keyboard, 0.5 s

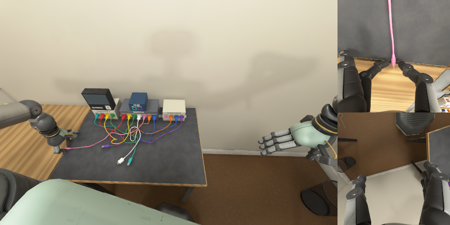R 414 424 196, 0 100 0, -97 0 26, 126, tips 0 -75 145, 23 74 147, 0 74 147, -23 74 147. L -585 669 337, -17 99 0, 0 0 -100, 19, tips 0 19 145, 23 -96 135, 0 -17 147, -23 -103 129. Base. Camera 700, 0 75 67, 100 0 0

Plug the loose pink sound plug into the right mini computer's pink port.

L> f13
